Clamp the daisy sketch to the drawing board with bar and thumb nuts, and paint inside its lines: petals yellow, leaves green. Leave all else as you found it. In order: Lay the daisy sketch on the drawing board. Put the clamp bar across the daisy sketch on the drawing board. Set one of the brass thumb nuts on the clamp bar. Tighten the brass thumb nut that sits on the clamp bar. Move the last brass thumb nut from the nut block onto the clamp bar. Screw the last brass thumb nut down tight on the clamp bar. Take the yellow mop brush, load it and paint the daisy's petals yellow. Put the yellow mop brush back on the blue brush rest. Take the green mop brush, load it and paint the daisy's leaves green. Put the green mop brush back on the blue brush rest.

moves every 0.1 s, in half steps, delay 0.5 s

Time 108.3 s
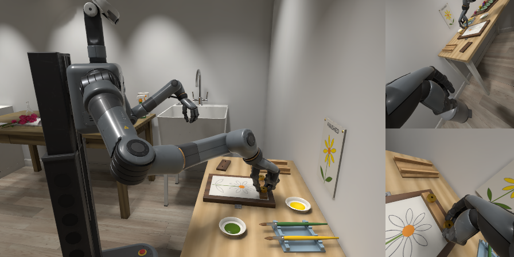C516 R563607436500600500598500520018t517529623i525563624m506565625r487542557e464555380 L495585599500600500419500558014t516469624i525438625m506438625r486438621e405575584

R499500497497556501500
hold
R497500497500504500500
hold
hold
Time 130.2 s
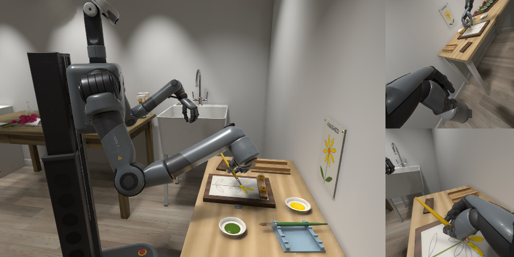C516 R539600456461579548577500563006t517536624i525560624m506558624r486543557e454583411 L494585599500600500419500558014t516469624i525438625m506438625r486438621e405575584

R484482502
R467490507
R461498507
R466504506t501516494m500493497
R480506503
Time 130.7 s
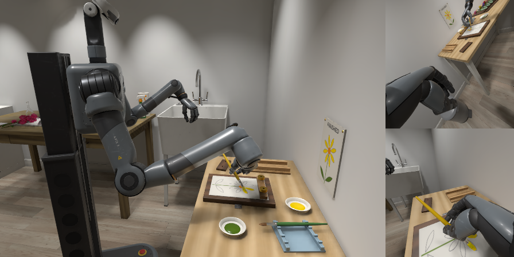C516 R540597453461579548577500564006t517536624i525560624m506558624r486543557e455582409 L495585599500600500419500558014t516469624i525438625m506438625r486438621e405575584

hold
R500502500
hold
hold
hold
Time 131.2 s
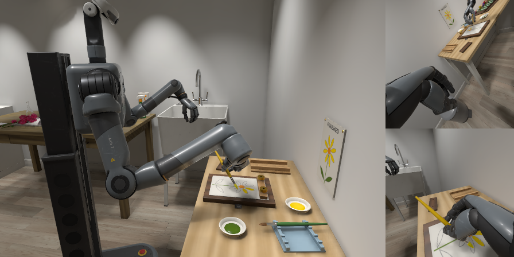C516 R532597455461579548577500563006t517536624i525560624m506558625r486543557e448584409 L494585599500600500419500558014t516469624i525438625m506438625r486438621e405575584

R501508498
R501516498
R505512504
R509504510
R510500512
R511500515
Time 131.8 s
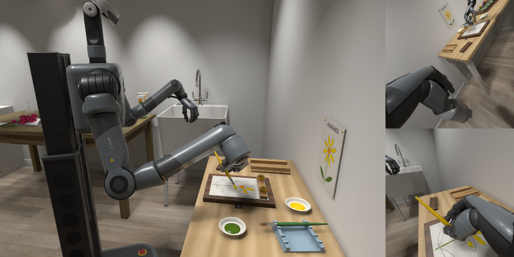C516 R532597455461579548577500564006t517536624i525560624m506558625r486543557e448584409 L494585599500600500419500558014t516469624i525438625m506438625r486438621e405575584

R510500519
R509500523
hold
hold
R492500493
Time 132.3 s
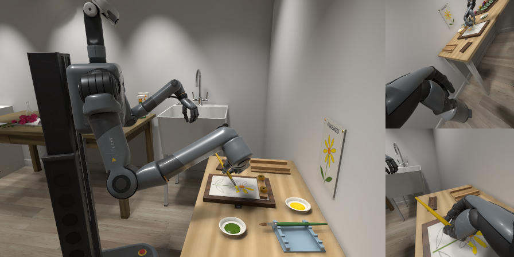C516 R534600457461579547577500564006t517536624i525560624m506558625r486543557e449584410 L494585599500600500419500558014t516469624i525438625m506438625r486438621e405575584

R487500484
R486500482
R487500482
R493500485
R497498486
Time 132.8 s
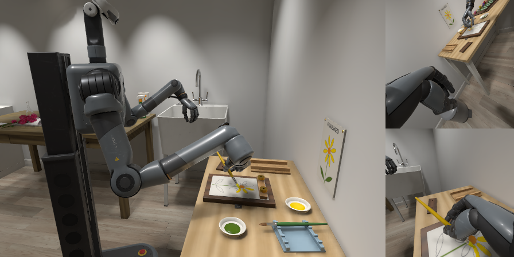C516 R535600460461579547577500564006t517536624i525560624m506558625r486543557e450584411 L494585599500600500419500558014t516469624i525438625m506438625r486438621e405575584

R497490492
R496480499
R491482514
R481490527
R477500532e481510516
